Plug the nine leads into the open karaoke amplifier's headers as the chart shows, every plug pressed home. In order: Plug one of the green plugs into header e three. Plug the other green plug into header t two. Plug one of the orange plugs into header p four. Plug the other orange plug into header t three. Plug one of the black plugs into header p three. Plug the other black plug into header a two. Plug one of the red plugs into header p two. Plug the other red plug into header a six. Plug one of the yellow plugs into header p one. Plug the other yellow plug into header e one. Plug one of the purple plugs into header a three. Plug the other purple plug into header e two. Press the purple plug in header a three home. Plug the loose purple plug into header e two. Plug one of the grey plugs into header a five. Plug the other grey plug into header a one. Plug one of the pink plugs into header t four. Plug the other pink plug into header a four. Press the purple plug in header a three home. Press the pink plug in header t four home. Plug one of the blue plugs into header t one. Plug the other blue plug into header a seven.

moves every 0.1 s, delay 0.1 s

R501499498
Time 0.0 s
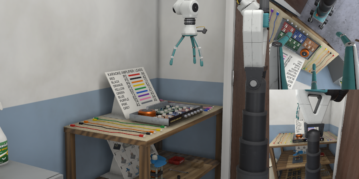C509 R576551778500600500455500411175t500404700i583548700m417548700e623426833

R501497498t500506500i495497500m505497500
R501493498t500512500i490494500m510494500
R500492499t500512500i490494500m510494500
R500493499t500511500i491495500m509495500
Rt500511500i490495500m510495500
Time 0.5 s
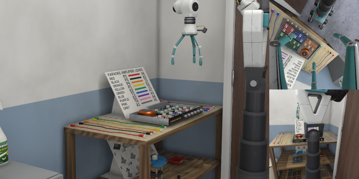C509 R576550778500600500455500411157t500416700i573542700m427542700e624426834

Rt500511500i491495500m509495500
Rt500511500i491495500m509495500
Rt500511500i491494500m509494500
Rt500511500i491494500m509494500
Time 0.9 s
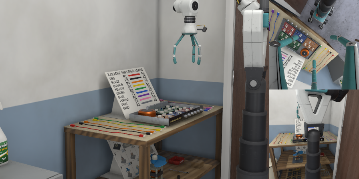C509 R576549778500600500455500411129t500430700i562536700m438536700e624425834

Rt500511500i490494500m510494500
R501499497t500511500i490495500m510495500
Rt500511500i490495500m510495500
Rt500512500i490494500m510494500
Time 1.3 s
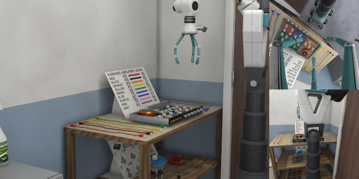C509 R576549778500600500455500411100t500445700i549528700m451528700e624425834

Rt500512500i490494500m510494500
Rt500511500i490494500m510494500
Rt500505500i496497500m504497500
Rt500503500i495497500m505497500
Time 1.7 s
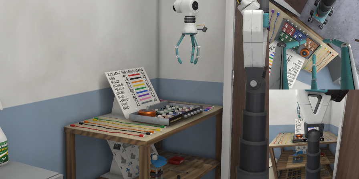C509 R576549778500600500455500411070t500461700i536521700m464521700e624425833

Rt500508498i491495498m509495498 B500501500
Rt500501500i497499500m503499500 B500506499
B501516496
B502528494
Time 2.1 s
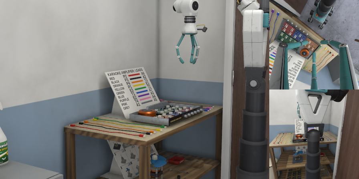C509 R576549778500600500455500411053t500467699i529517699m471517699e624425833

Rt500499500 B503539492
B503549490
B504557487
B505563486
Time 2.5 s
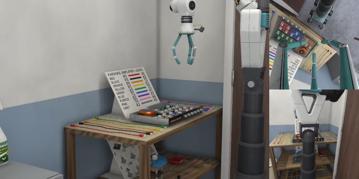C509 R569549767500600499453499412060t500464700i531518700m469518700e617425819

B505566485
B505569485
R502499501 B505570485
B506569485
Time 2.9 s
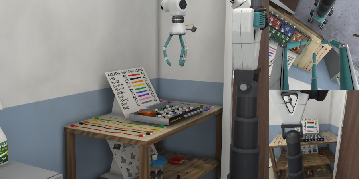C509 R555549746500600500450500414060t500464700i531518700m469518700e606425798

B505566485
B505561486
B504555488
B503546490
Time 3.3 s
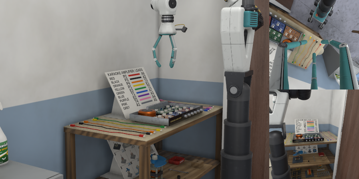C509 R541549727500600500446500416060t500464700i531518700m469518700e595425778

B502537492
B502526495
B501515497
hold
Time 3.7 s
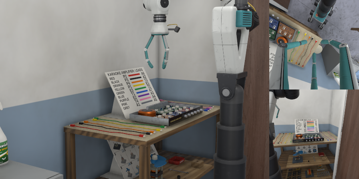C509 R532549716500600500444500417060t500464700i531518700m469518700e588425766

hold
hold
hold
hold
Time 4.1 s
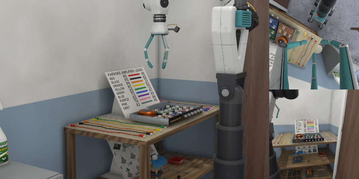C509 R533549716500600500444500417060t500464700i531518700m469518700e588425766

hold
B500500500
R499499495499499500500
R500500493497498500500
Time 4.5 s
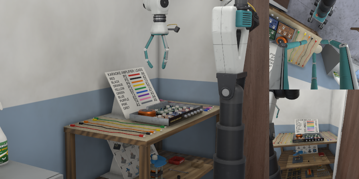C509 R532549716500600500444500417060t500464700i531518700m469518700e587425764

R500501488494496501500e500505508
R498502482492494502500e499506508
R497502475489492503500e499508510
R495501470486490504500e498511514
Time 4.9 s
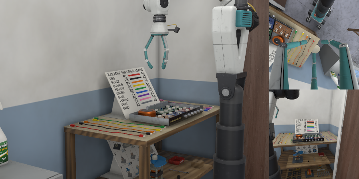C509 R532549713499600495447495415060t500464700i531518700m469518700e587426766

R494500466483488505500e498514518
R491498463481487507500e497517521
R489496460479486509500e497520523
R485493458478487512500e497523525
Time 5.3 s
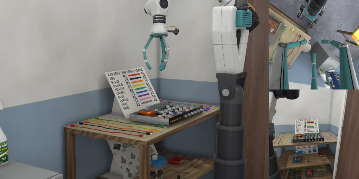C509 R529550702496597478458478412060t500464700i531518700m469518700e586430770

R481489459477487515500e498525527
R477486462478489518500e498528528
R473483467478490521500e499531530
R468482473480493523500e500534531
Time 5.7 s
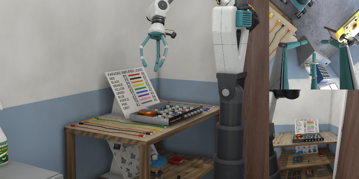C509 R523546688487588454477452415060t500464700i531518700m469518700e585437777

R463481481482496525500e501536531
R459483490486499527500e502539531
R456485501490502528500e504540531
R455490513494505528500e506542531
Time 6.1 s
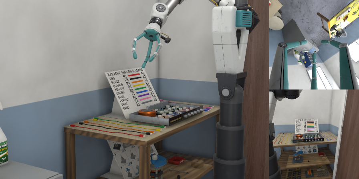C509 R510539679470571436498432426060t500464700i531518700m469518700e585447786

R455497525499508527500e507543530
R457506537504511525500e509545530
R461516547510513522500e511546529
R468527556516514518500e513546527
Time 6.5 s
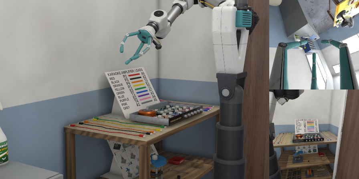C509 R494536686446556437514432428060t500464700i531518700m469518700e586459795

R477538564521515513500e514545524
R486550573525516506500e516545523
R496563584527518497500e517545520
R507573591524522486500e516542516
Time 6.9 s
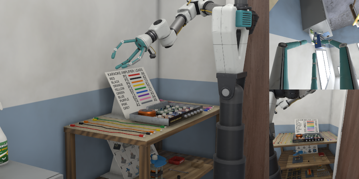C509 R484547708429556458511449414060t500464700i531518700m469518700e590474803

R516574588517527477500e513535513
R524568578507531471500e508525508
R530559565500534469500e504518504
R536553553497534469500e501513502
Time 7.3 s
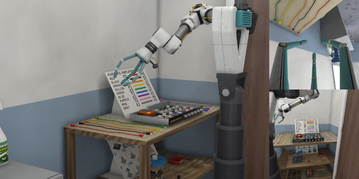C509 R488572739435575489479469407060t500464700i531518700m469518700e595486807

R543547542496532469500e500512501
R548541532496529470500e501510502
R552535523495527471500e501511501
R553529515495524472500e501509501
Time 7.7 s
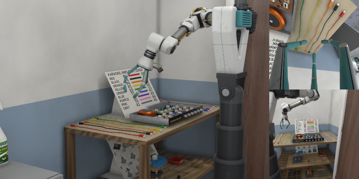C509 R503590756463593503439479424060t500464700i531518700m469518700e595490808

R553524508495521473500e501509501
R551518503496518474500e499508500
R548513499496515476500
R544508496496512478500
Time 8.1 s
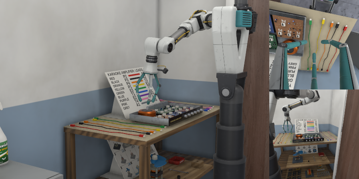C509 R522599760494600503418496443060t500464700i531518700m469518700e596494808

R539504494496510481500
R534502493496509483500e500506500
R528500493497507486500e502507501
R521499494497505489500
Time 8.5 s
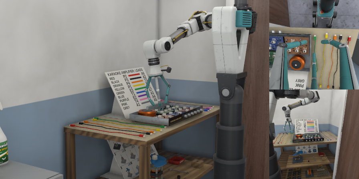C509 R537602759516599497412513454060t500464700i531518700m469518700e595495808

R515499495498503493500
R509499497499502495500
hold
hold
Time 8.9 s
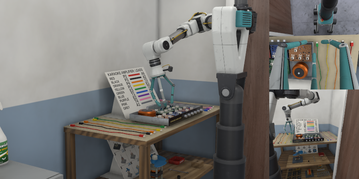C509 R544602757526596493412520457060t500464700i531518700m469518700e596496809

R500499498500500500500
hold
hold
R501511497501502500500
R501523497501504500500
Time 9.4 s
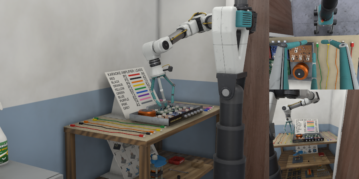C509 R544602757526596493412521458060t500464700i531518700m469518700e595496808

R501538497
R501545498
R501547499e493526495
R501544498
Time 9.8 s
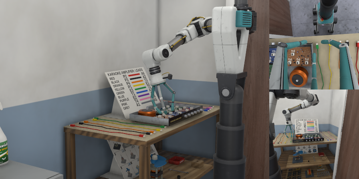C509 R544614756527596493411522461060t500464700i531518700m469518700e594502808

R500537499
R500529499
R500521499
R500514498
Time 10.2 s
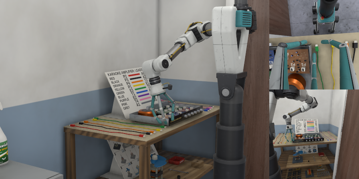C509 R544626757527596493411522461060t500464700i531518700m469518700e591510806

R499508496
R498503495
R496501492
R495499490
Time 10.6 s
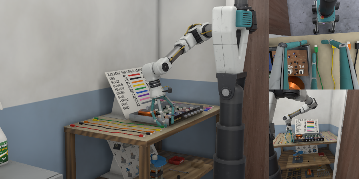C509 R544629756526596493410522461060t500464700i531518700m469518700e590512805

R493499487m500501500
R492499486
R492499486
R493498488m500502500
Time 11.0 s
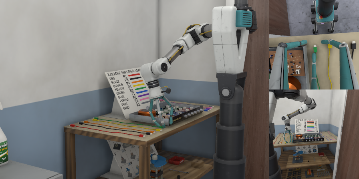C509 R541629752526596493410521461060t500464700i531518700m469517700e588513803

R496494492
R499489495501501500500t500503500i497498500m503499500
R500484498502506500500t500509500i492495500m507495500e502489503
R500482498503511501500t500512500i489493500m510493500
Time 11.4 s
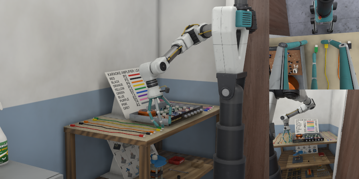C509 R540627750526596493410522462057t500465700i530517700m470518700e586513802

R499484498504517502500t500512500i489493500m510493500
R498489496505520502500t500502499i498499499m502499499
R498492496505522502500t500506499i492496498m507496498
R497495495505523502500t500503500i497499500m502499500
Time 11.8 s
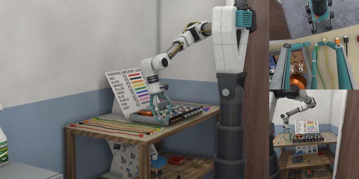C509 R539623750523597493404521480034t500477699i519511699m480512699e587510804

R497496495505523502500i497498501m503499501
R498497495505524502500i500500501m499500500
R498498496505524503500t500505499i494496498m506496498e506501503
R498498496504524503500t500502500i500499500m501499500e506500503
